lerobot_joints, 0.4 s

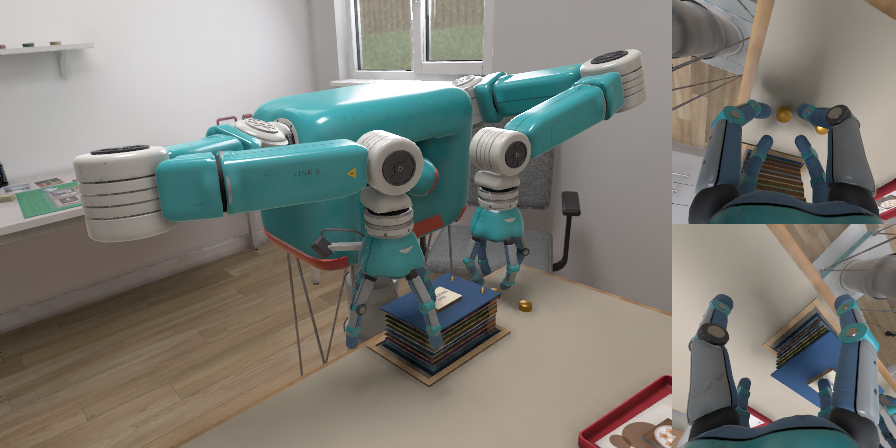R joints 76 75 -64 130 97 -88 -20, 354 -262 949, 0 0 -100, -2 100 0, 126, tips 0 -73 123, 72 0 123, 0 74 123, -72 0 123. L joints 101 26 -86 110 -85 75 169, 330 -3 908, 1 0 -100, 40 92 0, 42, tips 0 28 123, 28 0 123, 0 -28 123, -28 0 123. Torso joints 402. Base. Camera 780 -653 1308, -76 55 -36, 61 79 -8
{"right_j1.pos": 76.2, "right_j2.pos": 75.2, "right_j3.pos": -64.4, "right_j4.pos": 130.1, "right_j5.pos": 96.6, "right_j6.pos": -87.9, "right_j7.pos": -19.6, "right_grip.pos": 100, "right_thumb_x.pos": 0.0, "right_thumb_y.pos": -72.8, "right_thumb_z.pos": 122.9, "right_index_x.pos": 72.4, "right_index_y.pos": 0.0, "right_index_z.pos": 123.2, "right_middle_x.pos": 0.0, "right_middle_y.pos": 73.6, "right_middle_z.pos": 122.6, "right_ring_x.pos": -72.1, "right_ring_y.pos": 0.0, "right_ring_z.pos": 123.0, "left_j1.pos": 100.7, "left_j2.pos": 26.0, "left_j3.pos": -86.1, "left_j4.pos": 109.5, "left_j5.pos": -84.5, "left_j6.pos": 75.3, "left_j7.pos": 168.9, "left_grip.pos": 33, "left_thumb_x.pos": 0.0, "left_thumb_y.pos": 27.9, "left_thumb_z.pos": 123.4, "left_index_x.pos": 27.8, "left_index_y.pos": 0.0, "left_index_z.pos": 123.3, "left_middle_x.pos": 0.0, "left_middle_y.pos": -27.7, "left_middle_z.pos": 123.3, "left_ring_x.pos": -27.6, "left_ring_y.pos": 0.0, "left_ring_z.pos": 123.3, "t1.pos": 402.0, "forward.pos": 0.0, "left.pos": 0.0, "turn_left.pos": 0.0}

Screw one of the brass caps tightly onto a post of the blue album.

{"right_j1.pos": 76.4, "right_j2.pos": 74.7, "right_j3.pos": -64.7, "right_j4.pos": 130.1, "right_j5.pos": 96.3, "right_j6.pos": -88.3, "right_j7.pos": -19.2, "right_grip.pos": 100, "right_thumb_x.pos": 0.0, "right_thumb_y.pos": -72.6, "right_thumb_z.pos": 122.5, "right_index_x.pos": 73.2, "right_index_y.pos": 0.0, "right_index_z.pos": 122.6, "right_middle_x.pos": 0.0, "right_middle_y.pos": 71.5, "right_middle_z.pos": 123.7, "right_ring_x.pos": -72.4, "right_ring_y.pos": 0.0, "right_ring_z.pos": 122.9, "left_j1.pos": 99.4, "left_j2.pos": 25.1, "left_j3.pos": -87.5, "left_j4.pos": 109.2, "left_j5.pos": -86.4, "left_j6.pos": 74.2, "left_j7.pos": 169.4, "left_grip.pos": 25, "left_thumb_x.pos": 0.0, "left_thumb_y.pos": 23.9, "left_thumb_z.pos": 122.0, "left_index_x.pos": 22.3, "left_index_y.pos": 0.0, "left_index_z.pos": 121.8, "left_middle_x.pos": 0.0, "left_middle_y.pos": -22.2, "left_middle_z.pos": 121.8, "left_ring_x.pos": -22.6, "left_ring_y.pos": 0.0, "left_ring_z.pos": 121.8, "t1.pos": 401.9, "forward.pos": 0.2, "left.pos": 0.0, "turn_left.pos": 0.0}
